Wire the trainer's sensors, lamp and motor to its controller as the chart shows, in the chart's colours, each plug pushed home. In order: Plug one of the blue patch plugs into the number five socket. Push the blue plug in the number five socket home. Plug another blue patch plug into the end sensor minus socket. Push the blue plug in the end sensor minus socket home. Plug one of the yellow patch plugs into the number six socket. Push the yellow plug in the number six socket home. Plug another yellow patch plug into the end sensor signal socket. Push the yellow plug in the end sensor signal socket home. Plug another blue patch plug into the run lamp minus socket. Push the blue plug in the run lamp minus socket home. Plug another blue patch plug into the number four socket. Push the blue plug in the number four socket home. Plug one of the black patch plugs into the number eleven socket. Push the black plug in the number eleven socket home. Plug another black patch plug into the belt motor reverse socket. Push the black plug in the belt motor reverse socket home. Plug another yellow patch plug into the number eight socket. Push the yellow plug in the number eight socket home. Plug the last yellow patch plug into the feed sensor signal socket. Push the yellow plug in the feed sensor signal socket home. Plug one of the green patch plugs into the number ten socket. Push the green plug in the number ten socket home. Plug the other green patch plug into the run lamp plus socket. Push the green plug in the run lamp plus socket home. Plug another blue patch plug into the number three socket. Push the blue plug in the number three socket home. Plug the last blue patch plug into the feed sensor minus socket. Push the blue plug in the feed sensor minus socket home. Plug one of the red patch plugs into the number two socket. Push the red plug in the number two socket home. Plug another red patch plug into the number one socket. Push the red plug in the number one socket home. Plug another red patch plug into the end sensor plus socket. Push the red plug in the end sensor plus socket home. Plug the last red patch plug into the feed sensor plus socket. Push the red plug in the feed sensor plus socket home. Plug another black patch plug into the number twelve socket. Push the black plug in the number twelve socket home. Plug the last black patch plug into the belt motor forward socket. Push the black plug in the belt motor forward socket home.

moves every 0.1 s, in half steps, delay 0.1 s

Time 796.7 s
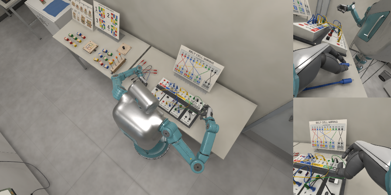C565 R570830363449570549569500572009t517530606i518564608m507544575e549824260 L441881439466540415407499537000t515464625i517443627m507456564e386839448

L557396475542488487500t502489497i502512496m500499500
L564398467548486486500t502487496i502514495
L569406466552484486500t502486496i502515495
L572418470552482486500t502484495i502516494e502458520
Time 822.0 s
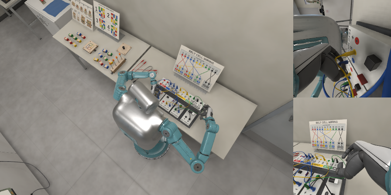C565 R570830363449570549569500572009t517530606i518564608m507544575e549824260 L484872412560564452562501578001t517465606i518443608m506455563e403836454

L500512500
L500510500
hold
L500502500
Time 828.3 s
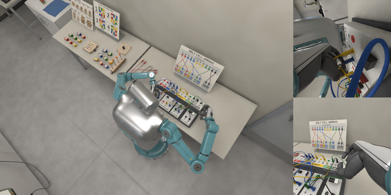C565 R570830363449570549569500572009t517530606i518564608m507544575e549824260 L485872411566553447563500578000t518463606i521446608m507455563e401839452

L500498500t500503500i499496499m500502507
L498492502t500508501i498490500m500501507
L493480505t499509501i498488500m500500506
L491468509i498492500m499499505
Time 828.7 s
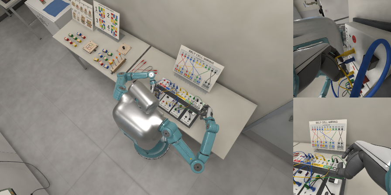C565 R570830363449570549569500572009t517530606i518564608m507544575e549824260 L484870412566552447563500578008t518470607i519437608m507457571e400838453

L489460511t500502500i499497500e488476513
L487458510i499500500m500500502
L491472507
hold
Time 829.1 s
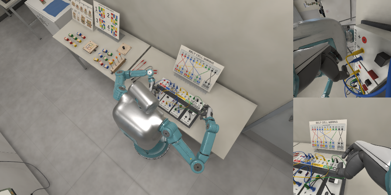C565 R570830363449570549569500572009t517530606i518564608m507544575e549824260 L482862413566552447563500578011t518472607i517434608m506456574e398835455

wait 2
Lt500500501i500499502
Lt500506509i498491511
Lt501521517i497476517
Lt500530516i498468513
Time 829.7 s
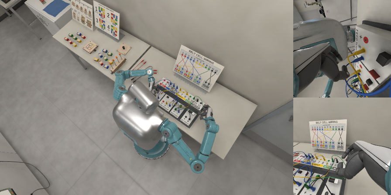C565 R570830363449570549569500572009t517530606i518564608m507544575e549824260 L482862414566552446563500578014t518473609i517432612m506456574e398834455

Lt499530508i500475505
Lt498520500i501487499
Lt497511498i501494499
hold
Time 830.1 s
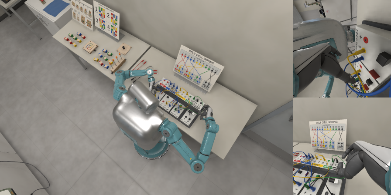C565 R570830363449570549569500572009t517530606i518564608m507544575e549824260 L482862414566552446563500578065t517507625i515397625m506456574e398834455

Li500496499
L496496502t500493501i500503501
L482480514t500489501i500510501
L470462529504500500500t500487501i500512501
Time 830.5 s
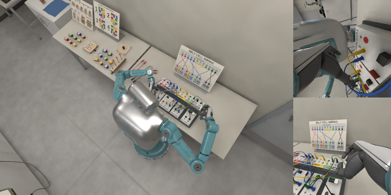C565 R570830363449570549569500572009t517530606i518564608m507544575e549824260 L481861414566552446563500578066t515508624i515397625m506456574e396833455

L467442544520498504500t500488500i500512500
L472434553535498508500t500488500i500511500
L475442561547500510500t500488500i500512500
L476460568555504511500t500487500i500512500
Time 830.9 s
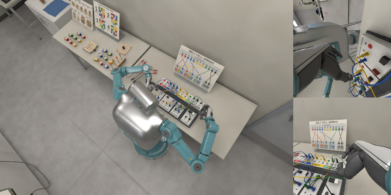C565 R570830363449570549569500572009t517530606i518564608m507544575e549824260 L475851422565561455562492578045t516494624i515412625m506456574e392825458

L475480572559506513500t500489500i500512500
L476496570559508513500t500491500i500512500
L474508569559510511500t500492500i500512500e499466510
L472514569557512509500t500491500i500506500
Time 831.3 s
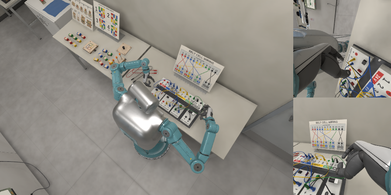C565 R570830363449570549569500572009t517530606i518564608m507544575e549824260 L469847440557581486568464564021t515479625i515429626m506456574e393814462

L469518571557512509500t500497500i500505500
L467520571559512509500t500496500
L465522572560514507500t500497499i500504499
L465522572558516507500t500488497i501512497m500500498
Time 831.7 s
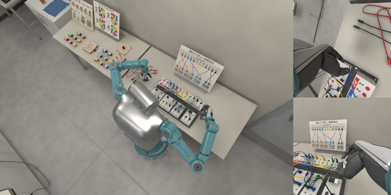C565 R570830363449570549569500572009t517530606i518564608m507544575e549824260 L462850454552585512574448542013t515474625i516435626m506456574e390811462

L463524572557518509500t500498499i500503499m499500500
L463526572557520511500t500493498i501507498m500500498
L463528572555520511500t500504502i499494502m500500501
L463528574555522511500
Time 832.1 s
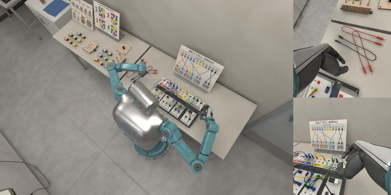C565 R570830363449570549569500572009t517530606i518564608m507544575e549824260 L454856473550575543582443504001t516466623i516443624m506456573e382811459

L463530574555524511500
L465534574553524512500
L465540576551524514500
L466546579551526514500
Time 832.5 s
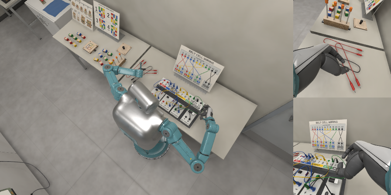C565 R570830363449570549569500572009t517530606i518564608m507544575e549824260 L447860487552562559584453474009t515470625i515437626m506456574e375811456

L466554583550528516500
L468560581548528518500
L475566572542528517500
L483566560534526516500
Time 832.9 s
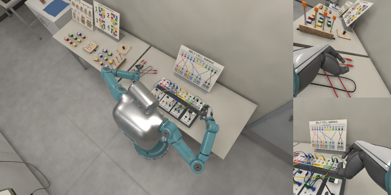C565 R570830363449570549569500572009t517530606i518564608m507544575e549824260 L440870505558545568581478445009t515470625i515437626m506456574e370814452

L489556543527522513500
L495542528517516510500
L499524512509508505500
hold
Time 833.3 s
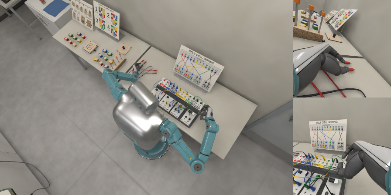C565 R570830363449570549569500572009t517530606i518564608m507544575e549824260 L438881515565537566571499430009t515470625i515437626m506456574e373820452

hold
L502502504
L516504516498500502500
L531508530
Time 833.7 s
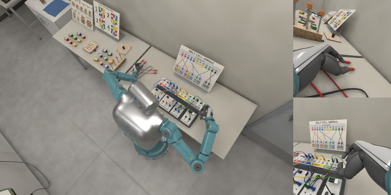C565 R570830363449570549569500572009t517530606i518564608m507544575e549824260 L438882516565537566571500430009t515470625i515437626m506456574e374821452

L534514532
L531520528
L522524521e531514510
L511524511
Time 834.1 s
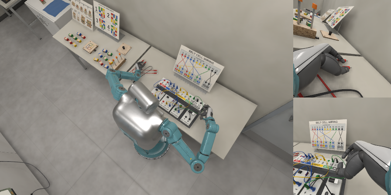C565 R570830363449570549569500572009t517530606i518564608m507544575e549824260 L445885522565538566571500430009t515470625i515437626m506456574e381825454

L503520504
L500514500
hold
L500506500t499500499
